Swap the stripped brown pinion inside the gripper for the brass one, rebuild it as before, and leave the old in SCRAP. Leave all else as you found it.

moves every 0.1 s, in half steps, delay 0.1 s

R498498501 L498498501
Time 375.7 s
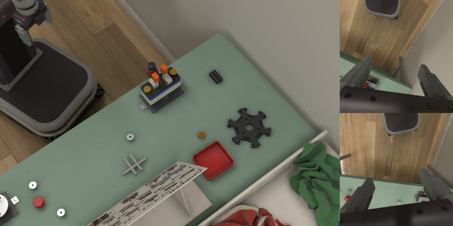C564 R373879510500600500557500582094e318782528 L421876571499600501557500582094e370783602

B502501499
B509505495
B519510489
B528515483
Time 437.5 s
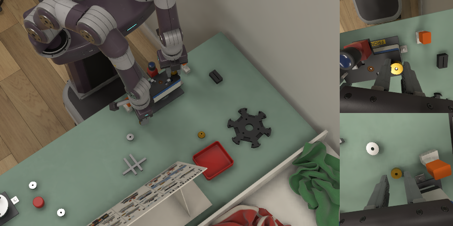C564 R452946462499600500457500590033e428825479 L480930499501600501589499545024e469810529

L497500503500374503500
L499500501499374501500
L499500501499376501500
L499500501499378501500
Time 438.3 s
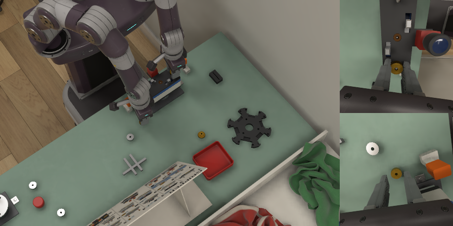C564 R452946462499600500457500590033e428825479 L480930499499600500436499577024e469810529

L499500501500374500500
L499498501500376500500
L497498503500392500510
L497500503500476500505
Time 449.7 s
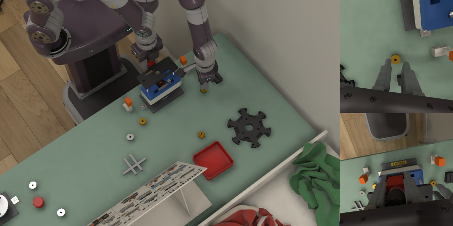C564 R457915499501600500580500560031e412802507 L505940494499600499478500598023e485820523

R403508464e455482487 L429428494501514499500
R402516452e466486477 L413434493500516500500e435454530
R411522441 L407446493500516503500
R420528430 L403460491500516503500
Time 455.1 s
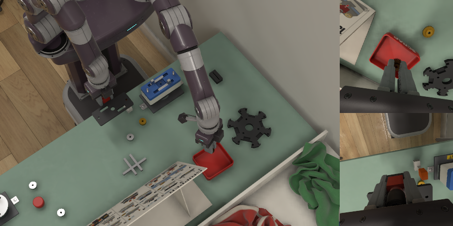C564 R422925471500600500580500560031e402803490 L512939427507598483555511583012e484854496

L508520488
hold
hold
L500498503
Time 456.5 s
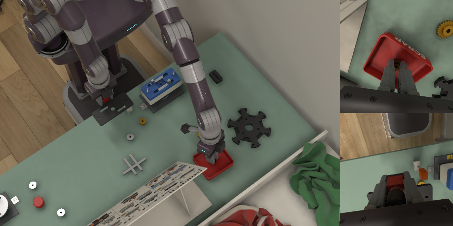C564 R422925471500600500580500560031e402803490 L512952425507598482556511582023e485865494

hold
L499496501
L499486501
L500472503
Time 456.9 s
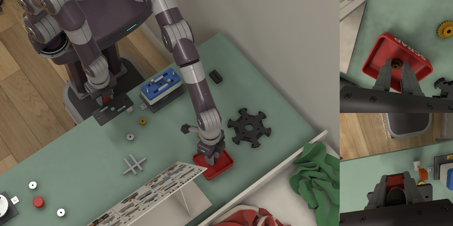C564 R422925471500600500580500560031e402803490 L512951425507598481556511582023e485864494

L498456507500498500500
L497446511501494501503
L489452529505482506500
L482466554509466510500
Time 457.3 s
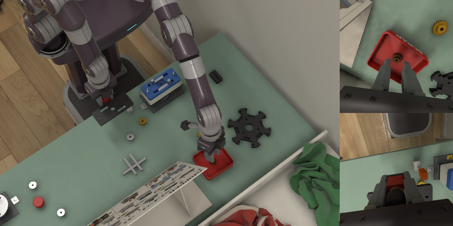C564 R422925471500600500580500560031e402803490 L512943427507598482553511584026e484855496

L475484574512450513500
L472498585516440515500
L474514581518442514500
L477524570515450511500
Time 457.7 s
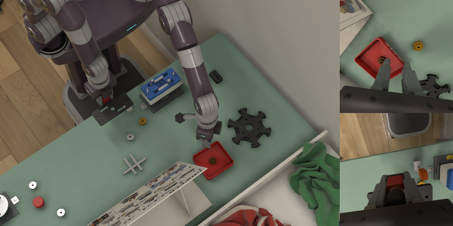C564 R422925471500600500580500560031e403803490 L507940442503600493519506598026e483844500

L485528549511466506500
L492524527506482503500
L495514513
L497504506503498500500
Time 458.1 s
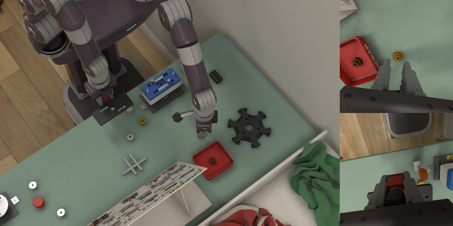C564 R422925471500600500580500560031e403803490 L504946450500600500498500600026e483844500

hold
L499498501500500500500
hold
hold
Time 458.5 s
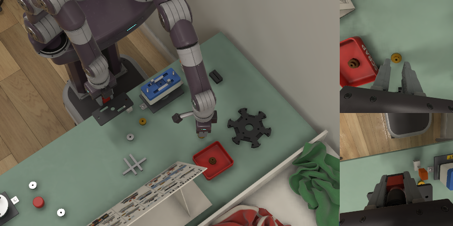C564 R422925471500600500580500560031e402803490 L504946450500600500498500600026e483845500

L499508501
L497516500
L496526501
L499530501
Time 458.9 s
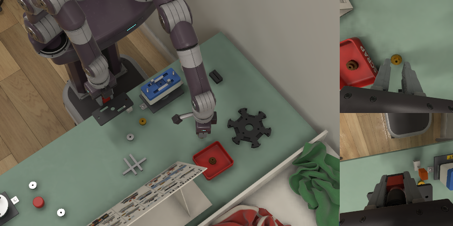C564 R422925471500600500580500560031e402803490 L504949450500600500498500600026e483847499

L499526501
L499514501
hold
hold
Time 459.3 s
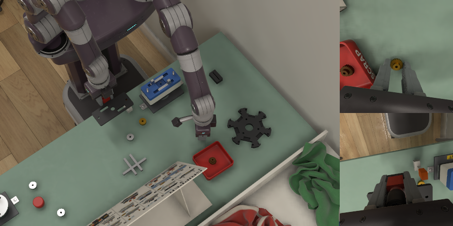C564 R422925471500600500580500560031e402803490 L504953450500600500498500600026e484850499

hold
L501498501500500500474
hold
hold
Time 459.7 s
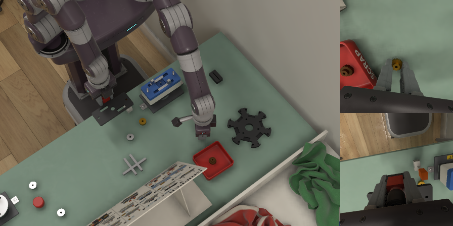C564 R422925471500600500580500560031e403803490 L504953450500600500498500600012e484850499

hold
L499498501
L499488501
L497476503
L495458507
L491446514
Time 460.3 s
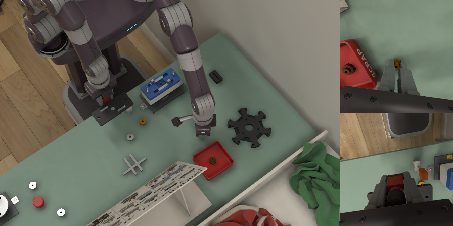C564 R422925471500600500580500560031e403803490 L504950450500600500498500600012e483846500

L477436529
L461432546
L448434558
L442440567
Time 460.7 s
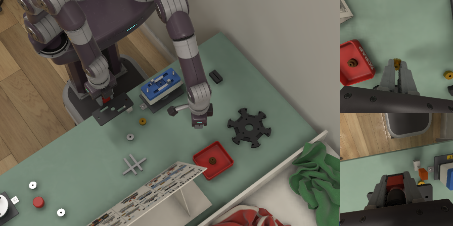C564 R422925471500600500580500560031e403803490 L498937457501600499498501600012e478831507

L439446572
L436450575
L433458578501502501500
L431466579
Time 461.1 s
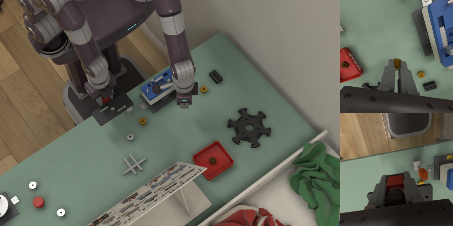C564 R422925471500600500580500560031e403803490 L486926471501600499498501600012e470816519

L433476578
L437488574
L448506561
L463520545
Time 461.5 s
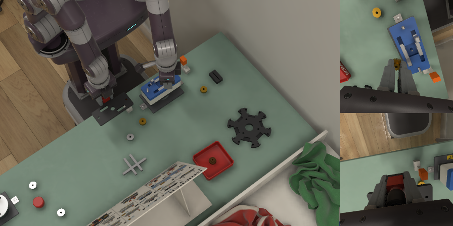C564 R422925471500600500580500560031e403803490 L473923487501600499498501600012e463809528

L479526527
L490524512
L496514504
hold
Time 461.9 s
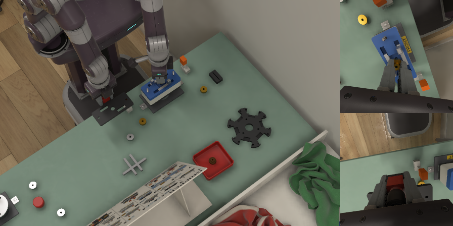C564 R422925471500600500580500560031e403803490 L469928491500600500498500600012e463810527

hold
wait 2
L500500503
L500504503
L500508503
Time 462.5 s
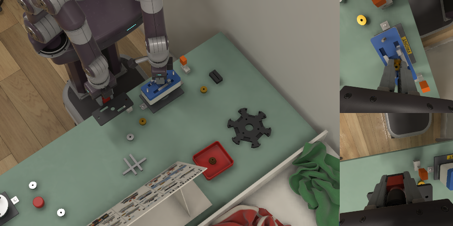C564 R422925471500600500580500560031e403803490 L469928491500600500498500600012e463811527

L500508500
L500506500
L500502503
L500500506
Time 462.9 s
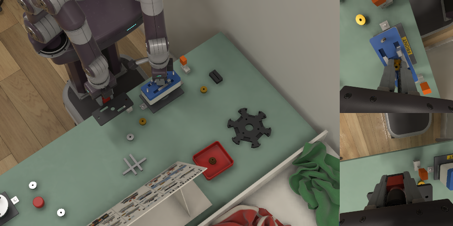C564 R422925471500600500580500560031e403803490 L469930491500600500498500600012e463812526

L498500504
L497500503
L496500501
L497498497
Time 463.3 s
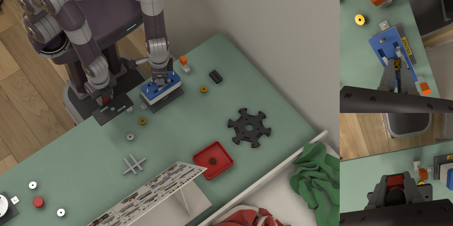C564 R422925471500600500580500560031e403803490 L469930492500600500498500600012e463812526

L500498497
L504500499
L503502500
L501504501
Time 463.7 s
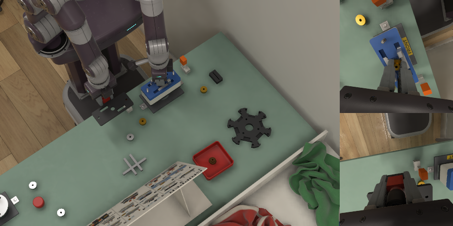C564 R422925471500600500580500560031e403803490 L469930491500600500498500600012e463812525

L498504504
hold
L497502506
L495502507
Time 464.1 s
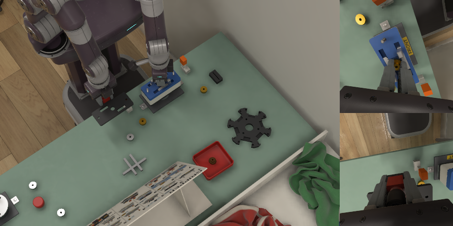C564 R422925471500600500580500560031e403803490 L469931491500600499498501600012e463812525

hold
L497502506
L500502503
L501504501
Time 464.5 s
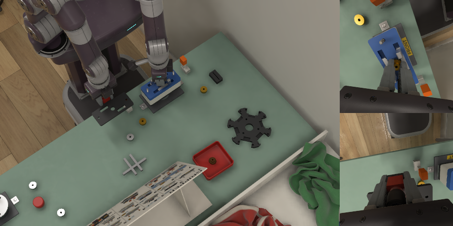C564 R422925471500600500580500560031e403803490 L469932491500600500498500600012e463813525

L500506500
L500506500
hold
hold
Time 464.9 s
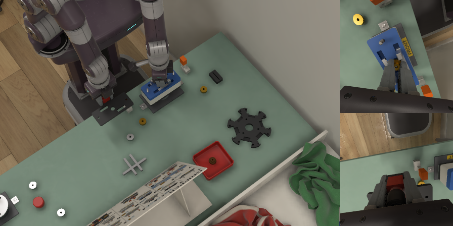C564 R422925471500600500580500560031e403803490 L469933491500600500498500600012e463814524

L499500501500500500510
hold
hold
hold
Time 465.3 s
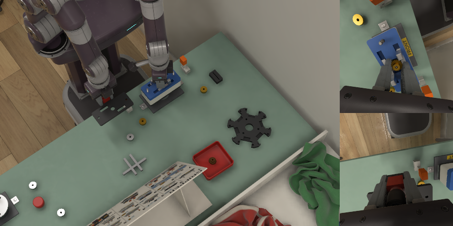C564 R422925471500600500580500560031e403803490 L469933491500600500498500600022e463814523

L500496503
L500488503
L501474501
L501458501500496500500
R500498503 L508450503500492500515
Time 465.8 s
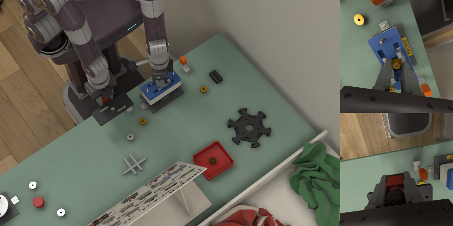C564 R422925471500600500580500560031e403803490 L469930491500600500498500600022e463811527

R507494507 L524454505500482500500
R516488515 L546466506500470500500
R533484527 L566486507500456500500
R548484538 L578502508500444500500
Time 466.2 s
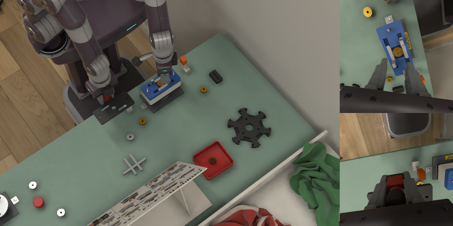C564 R424924473500600500580500560031e404802492 L476921492500600500482500598037e466807531

R564484550 L580516511500436500500
R577486557 L577526511501432499500
R582490563 L572536508500430497500
R586494565501500499500 L569544507500430497500
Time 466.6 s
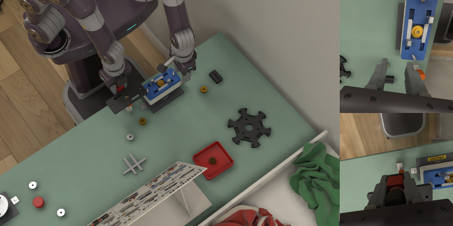C564 R438921483499600499580501560031e410803499 L492925493499600500440500580037e476811529

R583502565 L561552507499432499500
R581506562 L555560507499436499500
R568514554 L541564506500446497500
R556520544 L527564505500458497500
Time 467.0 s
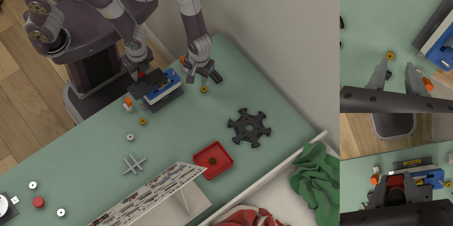C564 R456922495499600499580501560031e420807505 L504937494500600500410500544037e485821523

R534522528 L513550502499474499500
R516518515 L504534499499486499500
R504510504 L499516501
L497504500499498499500
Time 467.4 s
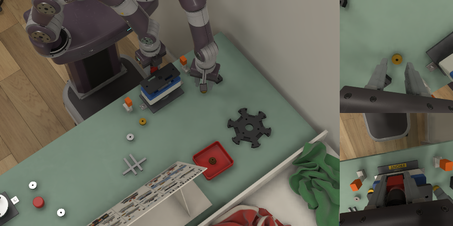C564 R462927500499600500580500560031e425810506 L507946494500600500404500528037e489827520

hold
R499498501
hold
R497502500
R497504500
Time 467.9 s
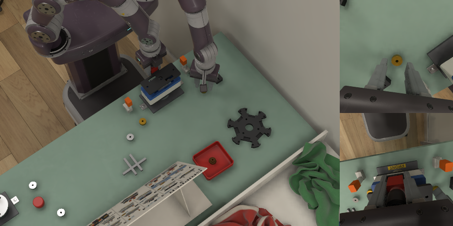C564 R463927500500600500580500560031e425811506 L507947494500600500404500527037e489827520

R497506500
R497506500499500499500
R497506500
R499508501
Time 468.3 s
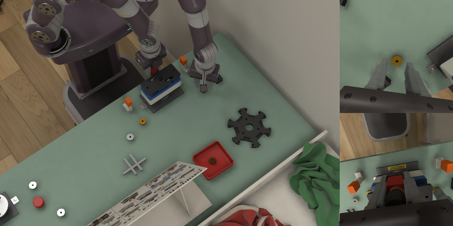C564 R462929500500600500580500560031e426811506 L507947494500600500404500527037e489827520

R500510500
R499510501 L499498501
R499508501
R499506501
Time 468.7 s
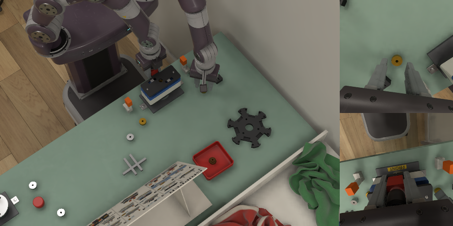C564 R462931500500600500580500559031e428813506 L507947494500600500404500527037e489827520

R497506500
R497504500
R499502499
R501500499
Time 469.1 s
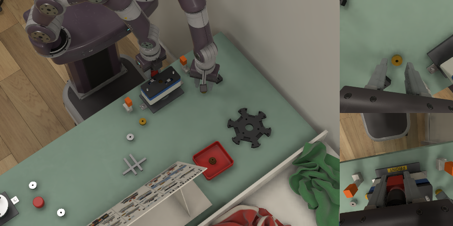C564 R462933500500600500580500560031e429814506 L507947495500600500404500527037e489827520

R501498501
R501498504
hold
R498498504
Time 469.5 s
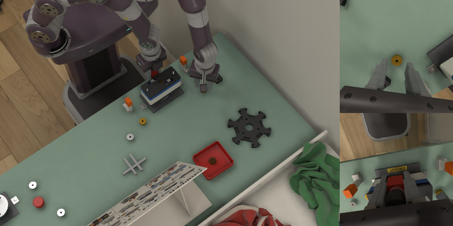C564 R462933500500600499581500559031e429814506 L507947494500600500404500527037e489827520

R496498504
R496498501
hold
R499500499
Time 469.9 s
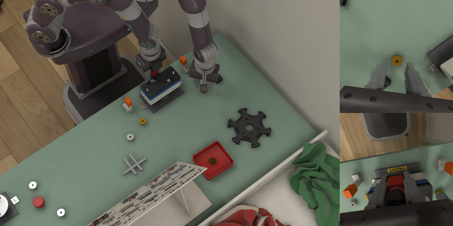C564 R462933500500600500580500560031e429814506 L507947495500600500404500527037e489826520

R500502500
R499502501
R499502501
R499502501
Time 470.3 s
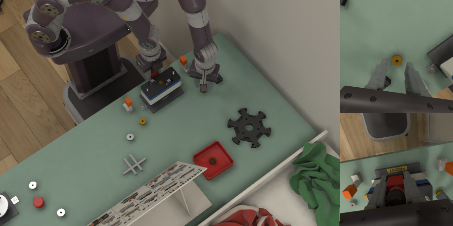C564 R462934500501600499580500559031e429814506 L507947495500600500404500527037e489826520

hold
hold
R499504501
R499506501501500501513 L499500501
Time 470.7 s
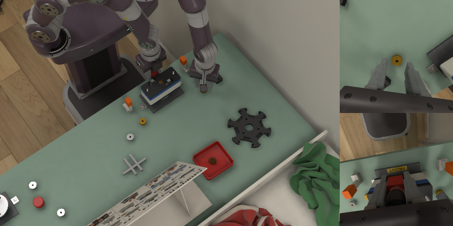C564 R462934500501600499580500559031e429814506 L507947495500600500404500527037e489827520

L497508500
R499502501 L497518500
R499488501 L496526498
R496472501 L497532500
